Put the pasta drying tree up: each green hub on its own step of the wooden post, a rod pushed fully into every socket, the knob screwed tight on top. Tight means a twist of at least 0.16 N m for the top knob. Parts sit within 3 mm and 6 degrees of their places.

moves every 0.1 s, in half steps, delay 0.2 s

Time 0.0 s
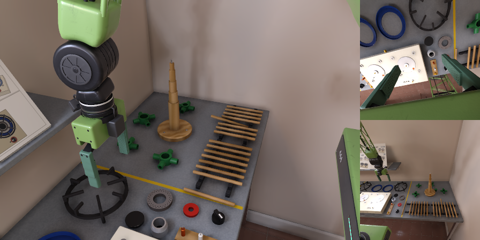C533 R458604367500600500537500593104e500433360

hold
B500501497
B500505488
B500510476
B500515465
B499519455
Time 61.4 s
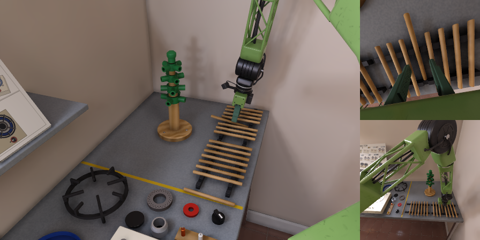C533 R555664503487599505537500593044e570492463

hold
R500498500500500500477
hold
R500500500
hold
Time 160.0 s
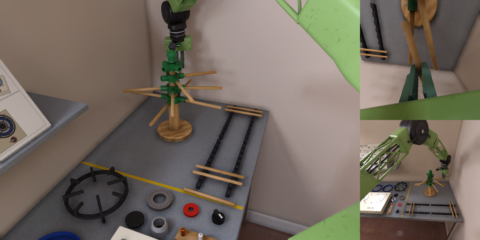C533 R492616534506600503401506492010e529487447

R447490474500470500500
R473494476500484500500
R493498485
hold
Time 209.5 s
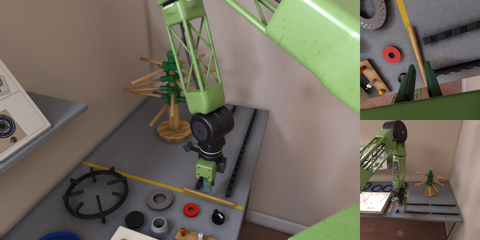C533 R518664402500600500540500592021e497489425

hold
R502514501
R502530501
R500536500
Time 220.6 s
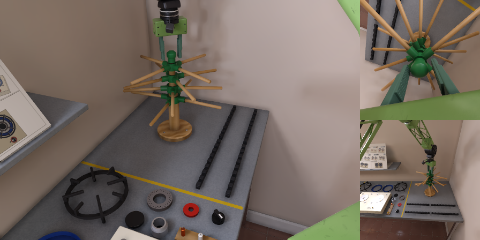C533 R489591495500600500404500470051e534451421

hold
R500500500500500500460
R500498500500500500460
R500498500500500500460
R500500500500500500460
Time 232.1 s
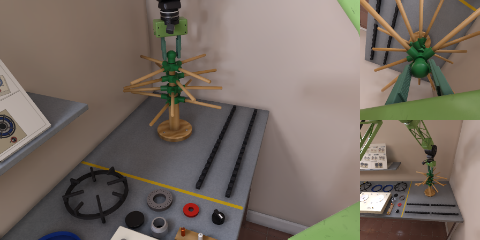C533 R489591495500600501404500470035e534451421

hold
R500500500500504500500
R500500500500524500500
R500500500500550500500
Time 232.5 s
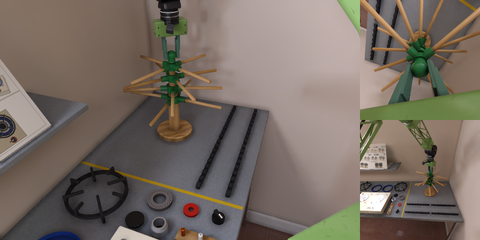C533 R489591495500600501404500471034e534451421

R500500500500566500500
R500500500500574500500
R500500500500578500500
R500500500500578500500
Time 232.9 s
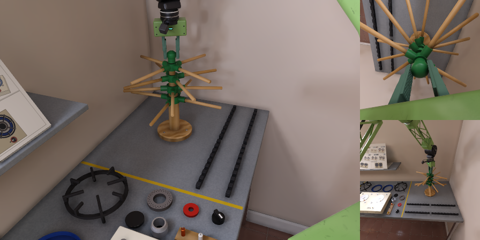C533 R489591495500600500401500511033e534451421

R500500500500578500500
R500500500500578500500
R500500500500578500500
R500500500502578501500
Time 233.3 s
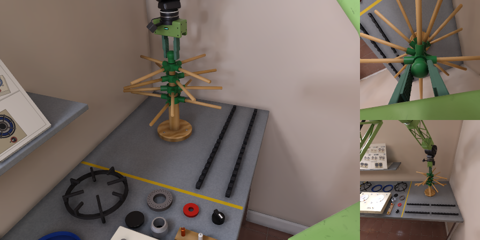C533 R489591495501600500425500566033e534451421

R500500500502578501500
R500500500500576500500
R499500502500576500500
R499500502502578501500
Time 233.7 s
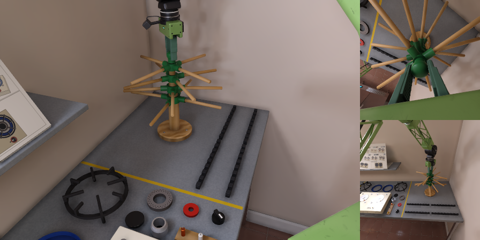C533 R489591495501600500475500597033e534451421

R499500502502578501500
R499500502500578500500
R499500502500578500500
R499500502502578501500
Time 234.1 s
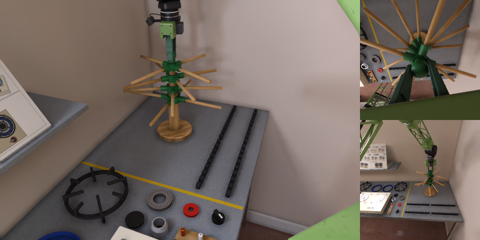C533 R489591495500600499535500594033e534451421

R499500502500578500500
R499500502500578500500
R499500502501578498500
R499500502501578498500
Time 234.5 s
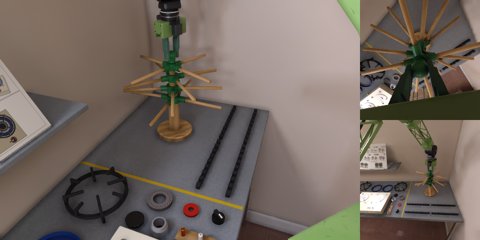C533 R489591495500600499582500557033e534451421

R499500502501578498500
R500500503501578498500
R500500503501578498500
R500500503501576498500
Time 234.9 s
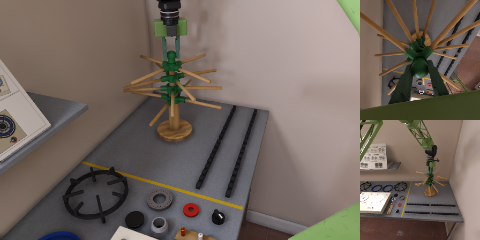C533 R489591495500600499600500500033e534451421

R499500502501576498500
R499500502501578498500
R502500501500578500500
R502500501500578500500
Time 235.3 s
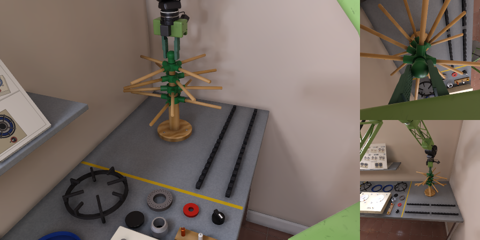C533 R489591495500600500583500444033e534451421

R502500501500578500500
R500500500500578500500
R502500501498578499500
R502500501498578499500
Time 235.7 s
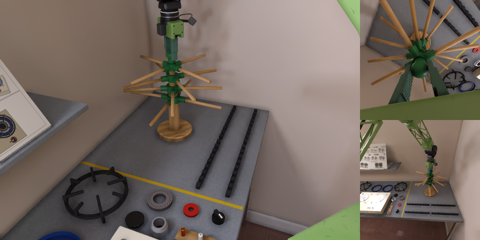C533 R489591495499600500536500407033e534451421

R502500501500578500500
R500500500500576500500
R500500500498576499500
R500500500498572499500
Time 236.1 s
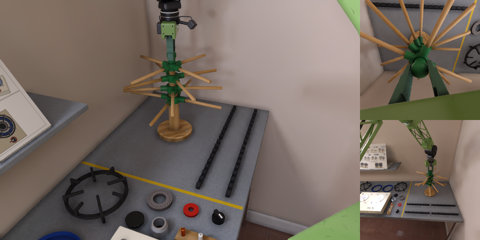C533 R489591495499600500476500403033e534451421

R500500500500566500500
R500500500500542500500
R500500500500516500500
hold
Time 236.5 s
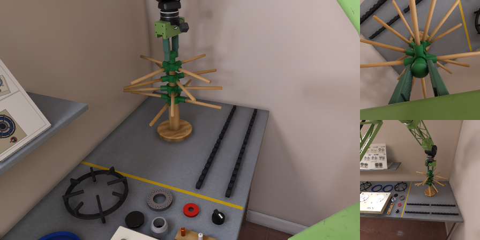C533 R489591495500600500431500427033e534451421

hold
R500500500500498500510
hold
hold
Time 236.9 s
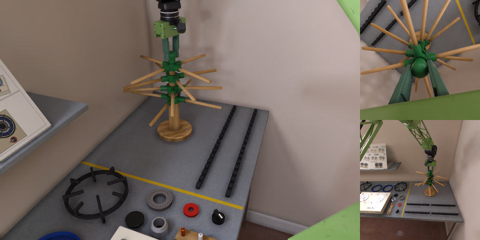C533 R489591495500600500429500430034e534451421

hold
R500500500500490500500
R500500500500466500500
R500500500500444500500
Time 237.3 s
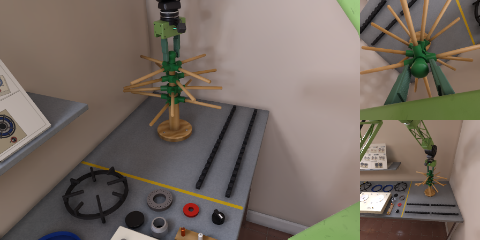C533 R489591495500600500430500428044e534451421

R500500500500430500500
R500500500500424500500
R500500500500422500500
R500500500500422500500
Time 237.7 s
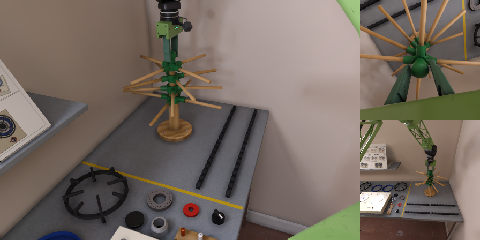C533 R489591495500600500469500405044e534451421

R500500500500422500500
R500500500500422500500
R500500500500422500500
R500500500498422499500
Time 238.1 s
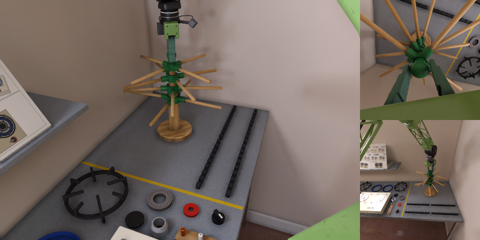C533 R489591495500600500529500404044e534451421

R500500500498424499500
R500500500500424500500
R501500498500422500500
R500500500500422500500
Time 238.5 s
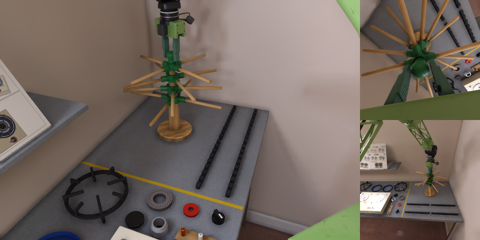C533 R489591495500600500578500437044e534451421

R500500500500422500500
R500500500500422500500
R500500500500422500500
R500500500500424500500
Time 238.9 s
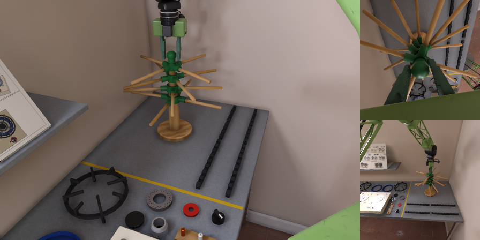C533 R489591495500600500600500493044e534451421

R500500500500424500500
R500500500500422500500
R500500500500422500500
R500500500500422500500
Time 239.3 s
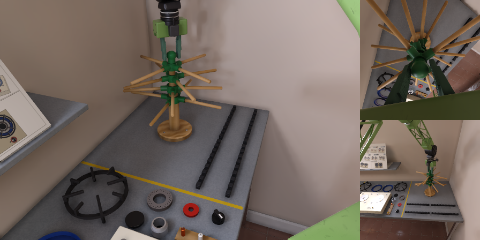C533 R489591495500600500586500551044e534451421

R500500500500422500500
R500500500500422500500
R500500500500424500500
R500500500500424500500
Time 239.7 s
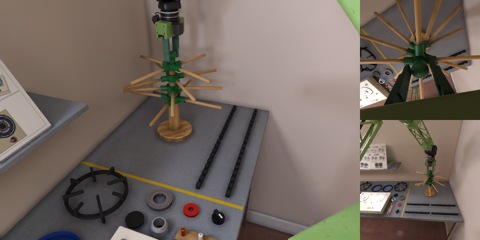C533 R489591495500600500542500591044e534451421

R500500500500422500500
R500500500500422500500
R500500500500422500500
R500500500500422500500
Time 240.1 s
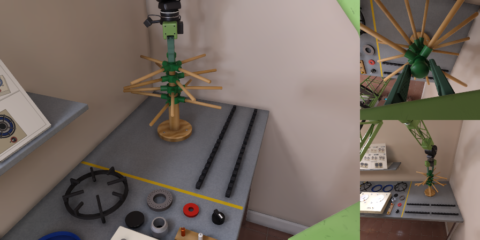C533 R489591495500600500483500598044e534451421

R500500500500422500500
R500500500500424500500
R500500500500424500500
R500500500500422500500
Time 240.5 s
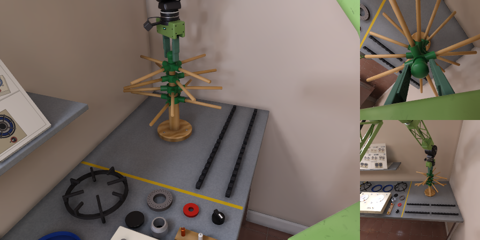C533 R489591495500600500430500571044e534451421

R500500500500422500500
R500500500500422500500
R500500500500424500500
R500500500502430501500
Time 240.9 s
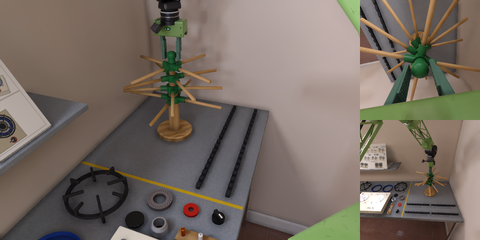C533 R489591495500600500402500519044e534451421

R500500500502444501500
R500500500500470500500
hold
hold
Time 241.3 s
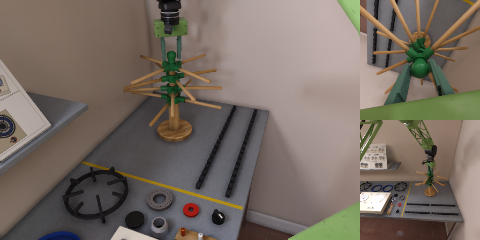C533 R489591495500600500404500472044e534451421

R500500500500500500460
R500500500500500500460
R500500500500500500460
R500500500500500500490
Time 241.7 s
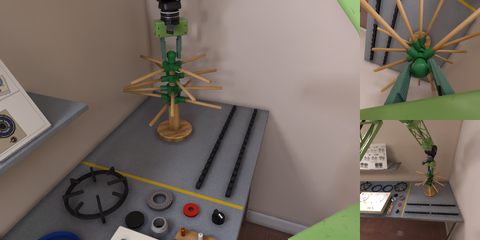C533 R489591495500600500405500470037e534451421

R500498500500500500490
R500498500500500500490
R500498500500502500500
R500498500500520500500
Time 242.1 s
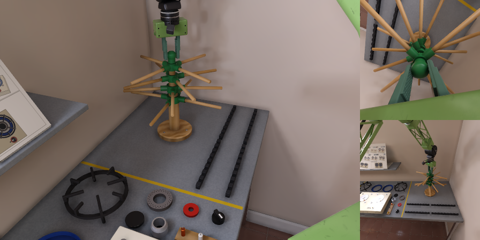C533 R489591495500600500405500470034e534451421

R500498500500546500500
R500498500500564500500
R500498500500574500500
R500498500500578500500
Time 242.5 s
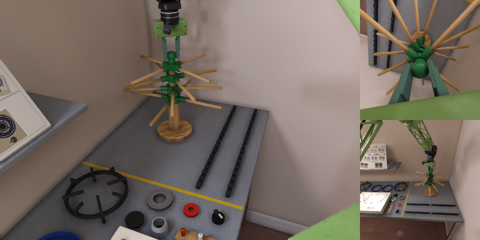C533 R489591495500600500400500494034e534451421

R500498500500578500500
R500498500500578500500
R500498500500578500500
R500498500500576500500
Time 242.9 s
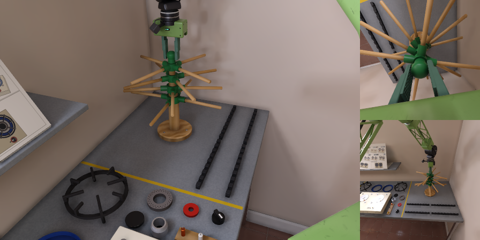C533 R489591495500600500414500551034e534451421

R500500500500576500500
R500500500500578500500
R500500500500578500500
R500500500500578500500
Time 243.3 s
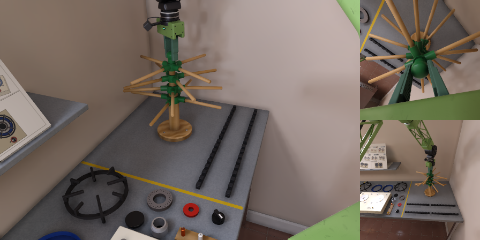C533 R489591495500600500458500591034e534451421

R500500500500578500500
R500500500500578500500
R500500500500578500500
R500500500500578500500
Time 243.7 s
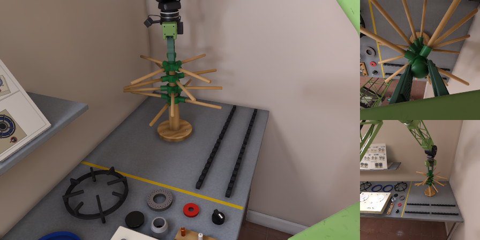C533 R489591495500600500517500598034e534451421

R500500500500578500500
R500500500500578500500
R500500500500578500500
R500500500500578500500
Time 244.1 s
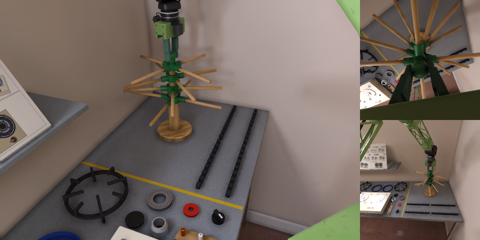C533 R489592495500600500570500571034e534451421

R500500500500578500500
R500500500500578500500
R500500500500576500500
R500500500500576500500
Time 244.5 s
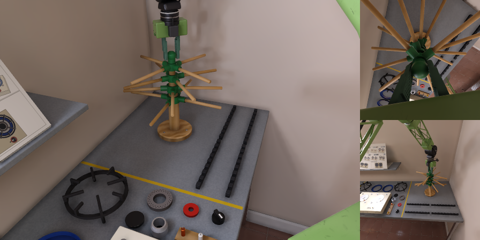C533 R489592495500600500598500518034e534451421

R500500500500578500500
R500500500500578500500
R500500500500578500500
R500500500500578500500
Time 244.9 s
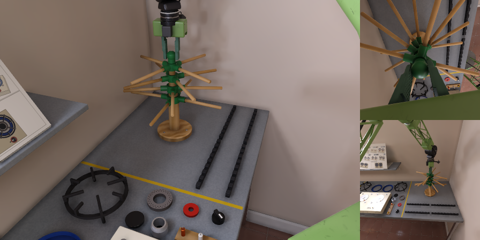C533 R489592495500600500591500459034e534451421

R500500500500578500500
R500500500500578500500
R500500500500578500500
R500500500500578500500
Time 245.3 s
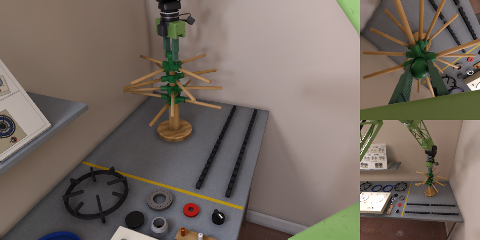C533 R489592495500600500552500415034e534451421

R500500500500578500500
R500500500500578500500
R500500500500578500500
R500500500500578500500
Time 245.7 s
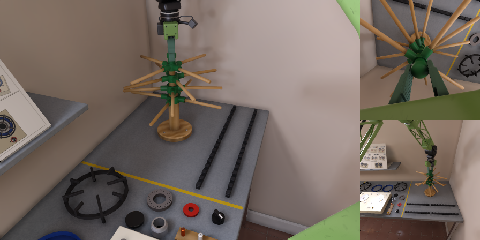C533 R489592495500600500494500400034e534451421

R500500500500574500500
R500500500500566500500
R500500500500546500500
R500500500500520500500
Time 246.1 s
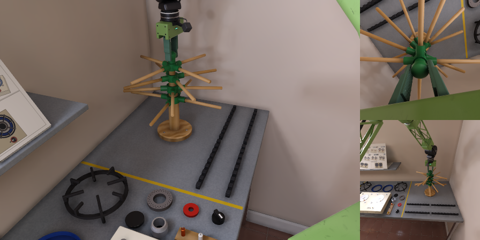C533 R489592495500600500440500420034e534451421

hold
hold
R500500500500500500510
hold
